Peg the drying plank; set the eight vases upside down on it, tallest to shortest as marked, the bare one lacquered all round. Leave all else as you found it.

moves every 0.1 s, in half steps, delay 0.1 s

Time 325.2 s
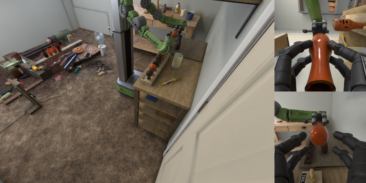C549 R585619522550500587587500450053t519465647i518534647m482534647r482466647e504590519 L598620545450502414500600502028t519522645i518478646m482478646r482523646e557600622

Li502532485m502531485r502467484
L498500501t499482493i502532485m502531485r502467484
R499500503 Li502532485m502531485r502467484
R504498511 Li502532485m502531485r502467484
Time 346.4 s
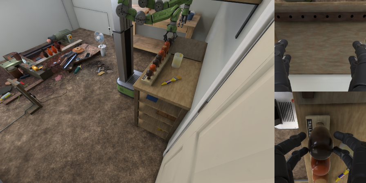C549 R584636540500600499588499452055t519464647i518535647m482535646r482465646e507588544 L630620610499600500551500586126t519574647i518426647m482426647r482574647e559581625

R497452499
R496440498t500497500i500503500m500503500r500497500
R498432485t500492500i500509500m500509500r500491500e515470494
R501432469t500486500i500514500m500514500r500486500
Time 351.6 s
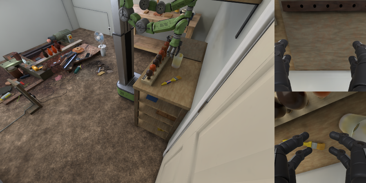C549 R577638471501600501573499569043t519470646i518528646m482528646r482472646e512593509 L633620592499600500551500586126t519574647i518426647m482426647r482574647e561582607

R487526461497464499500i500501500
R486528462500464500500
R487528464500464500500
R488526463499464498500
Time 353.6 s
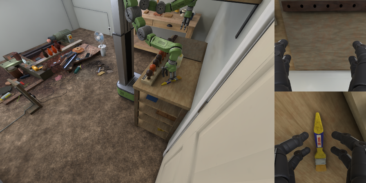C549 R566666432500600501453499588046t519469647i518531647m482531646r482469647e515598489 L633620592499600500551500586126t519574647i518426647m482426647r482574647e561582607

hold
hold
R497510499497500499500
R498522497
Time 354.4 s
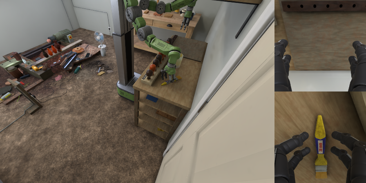C549 R565674431500600500452500587046t519469647i518531647m482531646r482469647e515599489 L633620592499600500551500586126t519574647i518426647m482426647r482574647e561582607

R499522503t500505500i500495500m500495500r500505500
R499514503t500505500i500495500r500505500
R498506501t500505500i500495500m500495500r500505500
Rt500505500i500495500m500495500r500505500
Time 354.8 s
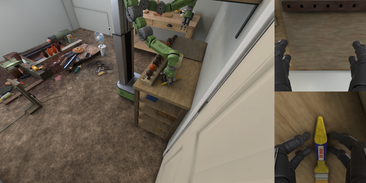C549 R565679431500600499452500587037t519474647i518527647m482527646r482473647e516599488 L633620592499600500551500586126t519574647i518426647m482426647r482574647e561582607

Rt500505500i500495500m500495500r500505500
Rt500505500i500495500m500495500r500505500
Rt500505500i500495500m500495500r500505500
Rt500505500i500495500m500495500r500505500
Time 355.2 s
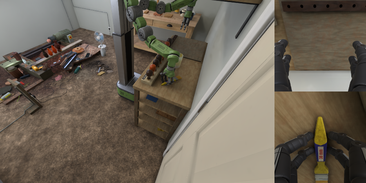C549 R565679431500600499452501587027t519480647i518523647m482521646r482479647e516599488 L633620592499600500551500586126t519574647i518426647m482426647r482574647e561582607

Rt500503500i500495500m500501500r500505500
Rt500505498i500492497m500492497r500508497
Rt500517492i500475489m500474489r500525489
Rt500528485i500461477m500460477r500538477
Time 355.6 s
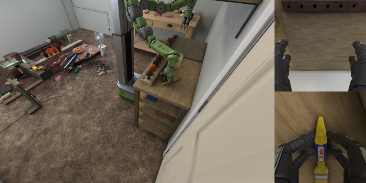C549 R565679431500600499452501587021t519483647i518520647m482520647r482482647e516599488 L633620592499600500551500586126t519574647i518426647m482426647r482574647e561582607

Rt500531482i500457473m500456473r500542473
Rt500530483
R498496501i500458474m500458474
R498482501
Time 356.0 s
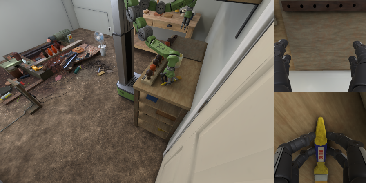C549 R565680430500600499452501587017t519485646i518518646m482518646r482484646e516599488 L633620592499600500551500586126t519574647i518426647m482426647r482574647e561582607

R498468504
R495462507501504497500
R494464515502510496500
R492474523506518494500
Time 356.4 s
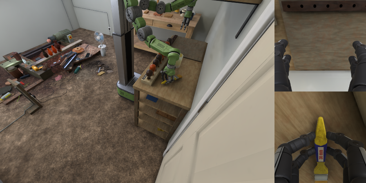C549 R565674431501600499453501588017t519485646i518518646m482518646r482484646e514600490 L633620592499600500551500586126t519574647i518426647m482426647r482574647e561582607

R491482533508524491500
R495482540509528488500
R500476544511530487500
R504472548514532488500
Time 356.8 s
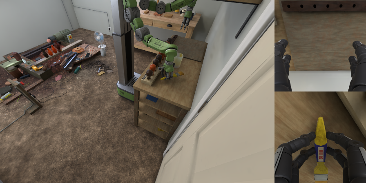C549 R564669438508600503468499595017t519485646i518518646m482518646r482484646e509603495 L633620592499600500551500586126t519574647i518426647m482426647r482574647e561582607

R508470551515532489500
R512470553515532489500
R514470554516532488500
R517470555517530490500
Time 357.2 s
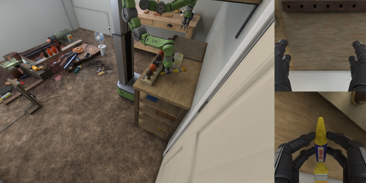C549 R566663449518598510492492599017t519485646i518518646m482518646r482484646e504605501 L633620592499600500551500586126t519574647i518426647m482426647r482574647e561582607

R518470556518530492500
R521470557518530492500
R522472559520530491500
R525472560521530493500
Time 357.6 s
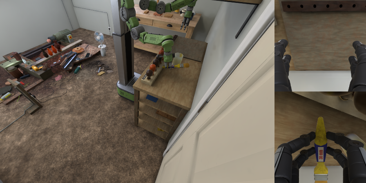C549 R571657461528595517514479597017t519485646i518518646m482518646r482484646e501605507 L633620592499600500551500586126t519574647i518426647m482426647r482574647e561582607

R525472560521530493500
R525470560521528493500
R524470558522528494500
R525470557523528496500
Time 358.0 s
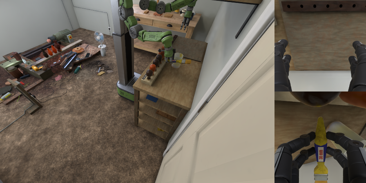C549 R577650474537590523534463587017t519485646i518518646m482518646r482484646e498605512 L633620592499600500551500586126t519574647i518426647m482426647r482574647e561582607

R527470556525528495500
R526468554525528495500
R525466552525526495500
R524466551525526495500
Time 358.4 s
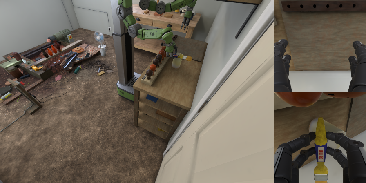C549 R583644487546584530550448569017t519485646i518518646m482518646r482484646e496604516 L633621592499600500551500586126t519574647i518426647m482426647r482574647e561582607

R524466551526526497500
R524464546527524499500
R524462542527524499500
R524462539527524499500
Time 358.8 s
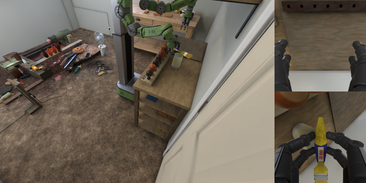C549 R589636498553577535561436547017t519485646i518518646m482518646r482484646e494603519 L633620592499600500551500586126t519574647i518426647m482426647r482574647e561582607

R522464536529524498500
R523462533530522499500
R521462529530522499500
R518460524530522499500
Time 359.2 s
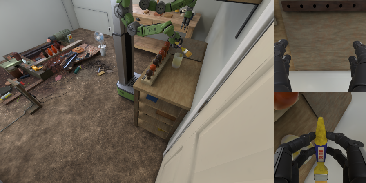C549 R595628506560569541567429521017t519485646i518518646m482518646r482484646e493601520 L633621592499600500551500586126t519574647i518426647m482426647r482574647e561582607

R517460522531520501500
R519462517531518501500
R517464513531518501500
R514464508531520501500
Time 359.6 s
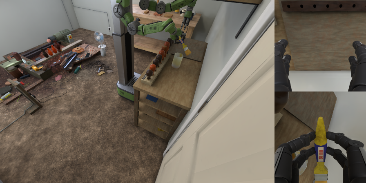C549 R600619511566560545569428493017t519485646i518518646m482518646r482484646e494600520 L633620592499600500551500586126t519574647i518426647m482426647r482574647e561582607

R512464505531518503500
R511466503531516503500
R511468499531516503500
R509472495531516503500
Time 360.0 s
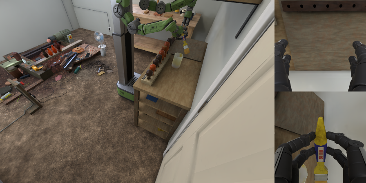C549 R604611512572550549568435467017t519485646i518518646m482518646r482484646e494599520 L633620592499600500551500586126t519574647i518426647m482426647r482574647e561582607

R507474492532516505500
R505476488532514505500
R505476484532514505500
R504480482534512504500
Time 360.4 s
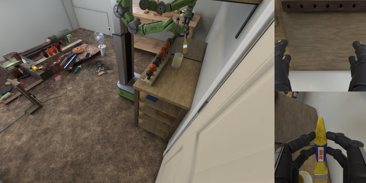C549 R606606511576540551565448445017t519485646i518518646m482518646r482484646e495598519 L633621592499600500551500586126t519574647i518426647m482426647r482574647e561582607

R501484481534512504500
R499490478532512505500
R499490478532510505500
R499494473535510505500t499529484i501458474m501458473r501541473
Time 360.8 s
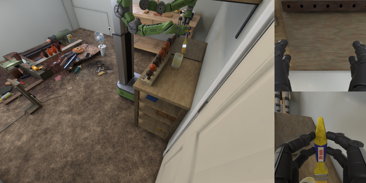C549 R607602506579530553561467428017t519485646i518518646m482518646r482484646e495597518 L633621592499600500551500586126t519574647i518426647m482426647r482574647e561582607

R497498474535508505500
R497502474531508506500
R496504477526506506500
R496504484520504503500
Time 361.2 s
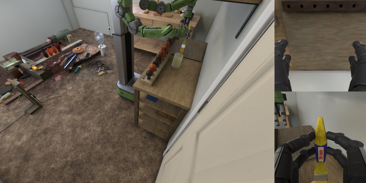C549 R607601501582519554557490418017t519485646i518518646m482518646r482484646e496597515 L633621592499600500551500586126t519574647i518426647m482426647r482574647e561582607

R497502490513504502500
R497500495507502501500
hold
hold
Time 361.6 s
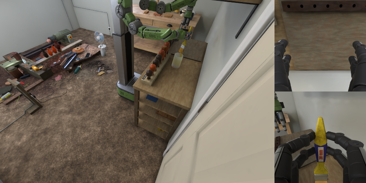C549 R607602498583515554555500416017t519485646i518518646m482518646r482484646e497598515 L633620592499600500551500586126t519574647i518426647m482426647r482574647e561582607

hold
R496508498498502501500
R494522494
R492546493500502500500
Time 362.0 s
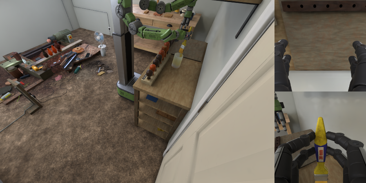C549 R607603497583515554554500416017t519485646i518518646m482518646r482484646e496598515 L633621592499600500551500586126t519574647i518426647m482426647r482574647e561582607

R490568494
R487580493
R487582493
R487578493
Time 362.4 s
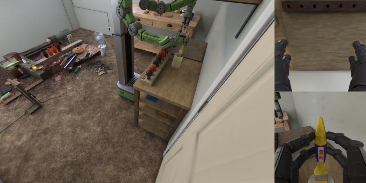C549 R605616496583515553554500416017t519485646i518518646m482518646r482484646e496601515 L633620592499600500551500586126t519574647i518426647m482426647r482574647e561582607

R488572495
R491554496
R495528498
R498496501
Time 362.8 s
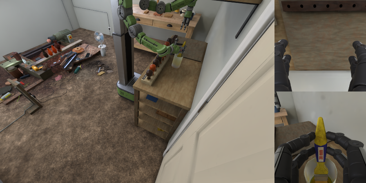C549 R603632494583515553554500416017t519485646i518518646m482518646r482484646e497604513 L633620592499600500551500586126t519574647i518426647m482426647r482574647e561582607

R500470504
R504444507
R507424508
R508414507
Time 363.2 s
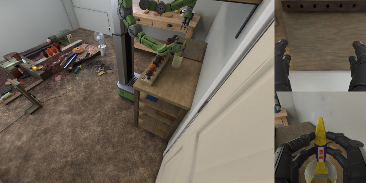C549 R603627495584515553554500416017t519485646i518518646m482518646r482484646e496603514 L633620592499600500551500586126t519574647i518426647m482426647r482574647e561582607

R509414508
R509416508
R510420506500502500500
R512440500498508501500
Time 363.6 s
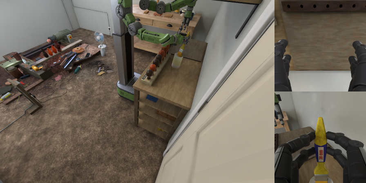C549 R606608497584515553553500415017t519485646i518518646m482518646r482484646e496599515 L633621592499600500551500586126t519574647i518426647m482426647r482574647e561582607

R514460497499516503500
R523472492500524504500
R531478485499530507500
R537480477499534507500
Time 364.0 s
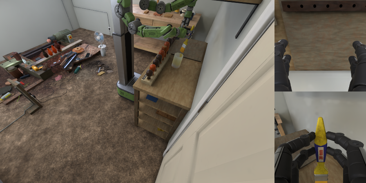C549 R610599495589518543544501410017t519485646i518518646m482518646r482484646e495597517 L633620592499600500551500586126t519574647i518426647m482426647r482574647e561582607

R541482470499536507500
R543486466498538508500
R545490465498538508500
R546488463498538508500
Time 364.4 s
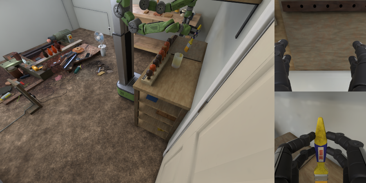C549 R620595489595524519519502402017t519485646i518518646m482518646r482484646e496595518 L633621592499600500551500586126t519574647i518426647m482426647r482574647e561582607

R545488461498538508500
R545488461499538507500
R543490462499536507500
R538490465498534508500
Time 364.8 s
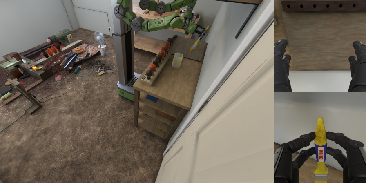C549 R630593479595530492491502400017t519485646i518518646m482518646r482484646e503591517 L633620592499600500551500586126t519574647i518426647m482426647r482574647e561582607

R532490468497530506500
R523494476498522505500
R513496483499516503500
R505498493
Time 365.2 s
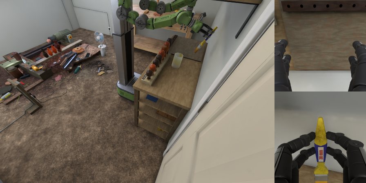C549 R638591472590534472471500404017t519485646i518518646m482518646r482484646e511587516 L633621592499600500551500586126t519574647i518426647m482426647r482574647e561582607

hold
R497498499
hold
hold
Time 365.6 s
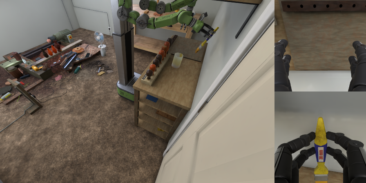C549 R639591471589534469467500406017t519485646i518518646m482518646r482484646e512586516 L633620592499600500551500586126t519574647i518426647m482426647r482574647e561582607

hold
R497500499
R496500498
hold
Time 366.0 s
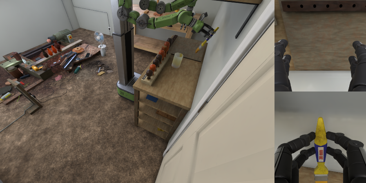C549 R639591471589534469467500406017t519485646i518518646m482518646r482484646e512586516 L633621592499600500551500586126t519574647i518426647m482426647r482574647e561582607

hold
hold
B497500500
B487501500
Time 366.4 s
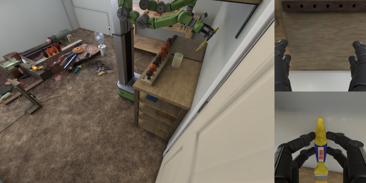C549 R639592471589534469467500406017t519485646i518518646m482518646r482484646e512586516 L633620592499600500551500586126t519574647i518426647m482426647r482574647e561582607

B473502500
R488490507500500500500 B459503500
R483486510 B449504500
B443504500
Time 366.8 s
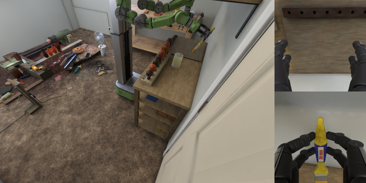C549 R632593475589535469467500406017t519485646i518518646m482518646r482484646e502586522 L625621597499600500551500586126t519574647i518426647m482426647r482574647e551582613

B441505500
B442505500
B448504500
B458503500
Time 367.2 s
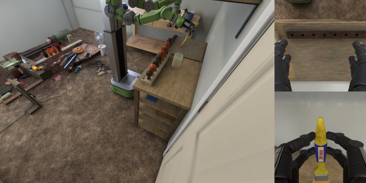C549 R607591491589534469467500406017t519485646i518518646m482518646r482484646e482586536 L601620613500600500551500586126t519574647i518426647m482426647r482574647e531582627

B469502501
B483501500
hold
hold
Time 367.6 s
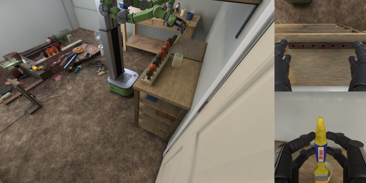C549 R596591500589534469467499405017t519485646i518518646m482518646r482484646e470586544 L590620621500600500551501586126t519574647i518426647m482426647r482574647e519582635

hold
hold
hold
hold
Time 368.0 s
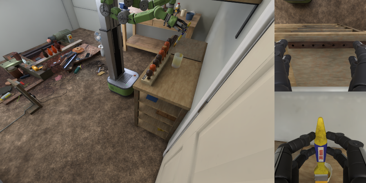C549 R598592498588535469467500406017t519485646i518518646m482518646r482484646e470586544 L592621619499600500551500586126t519574647i518426647m482426647r482574647e519582635

hold
hold
hold
hold
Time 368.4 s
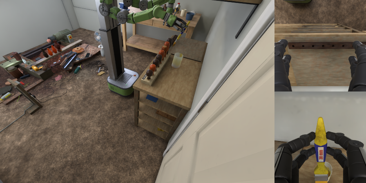C549 R596591499589534469467500405017t519485646i518518646m482518646r482484646e470586544 L590620620500600500551500586126t519574647i518426647m482426647r482574647e519582635

L492500486499502498500t500495500i500505500m500505500r500495500
L483498470495502496500t500489500i500511500m500511500r500489500
L472498451491504492500t500489499i500511499m500511499r500489499
L466498432490508490500t500491499i500510499m500510499r500490499
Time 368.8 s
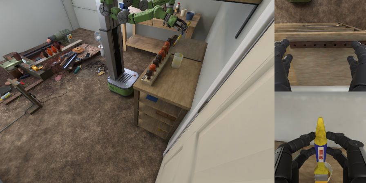C549 R597592498589535469467500406017t519485646i518518646m482518646r482484646e470586544 L590621617501600499551501586121t519569647i518432647m482432648r482568647e517582635

L462500416487508489500t500494500i500504500m500503500r500496500
L460502405486508487500t500499500
L461502403483510487500t500498501i500512501m500511501r500488501
L459502404483510487500t500503500i500502500m500501500r500498500
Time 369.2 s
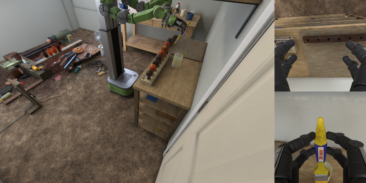C549 R597591499589535469467500406017t519485646i518518646m482518646r482484646e470586544 L582621599509599490556503583103t519559647i518440647m482439647r482560647e510587633

L460502405483510487500t500499500
L460502405482512485500m500497499
L460502405481512483500
L460502405479510484500
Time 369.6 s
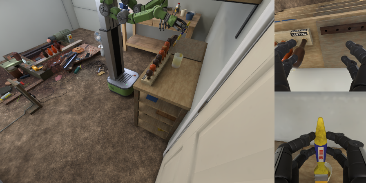C549 R597591498589535469467500406017t519485646i518518646m482518646r482484646e470586544 L574622577519595477563506577100t519559647i518443647m482442647r482557647e503592631

L461502403479512484500
L464502403479512484500
L466500404478512482500
L464500403478514481500
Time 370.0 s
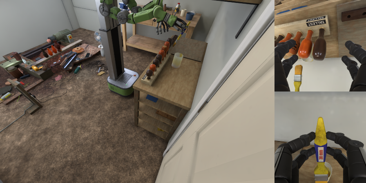C549 R597591498589535469467500406017t519485646i518518646m482518646r482484646e470586544 L566622555528588462571508570100t519558647i518442647m482442647r482558647e500597630

L464498403477514479500
L466498404477514479500
L470496407474516478500
L474498409474516478500
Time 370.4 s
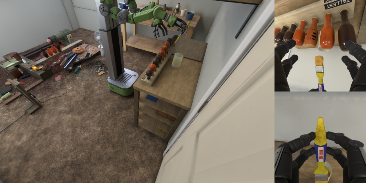C549 R597591498589535469467500406017t519485646i518518646m482518646r482484646e470586544 L559622533535576445579508561100t519558647i518442647m482442647r482558647e497601628

L478500416474516478500
L483502422473516476500
L488510433477514479500
L493516447480512481500
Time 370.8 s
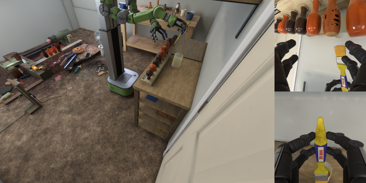C549 R597591498589535469467500406017t519485646i518518646m482518646r482484646e470586544 L554621514539558428586504550100t519558647i518442647m482442647r482558647e497605625

L497514463483510487500
L498512476488506491500
hold
L500502500499502498500
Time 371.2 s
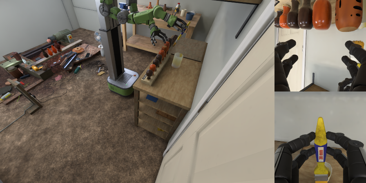C549 R597591498589535469467500406017t519485646i518518646m482518646r482484646e470586544 L553624504539545419590501543100t519558647i518442647m482442647r482558647e497608624

hold
hold
L498506501
L498512501
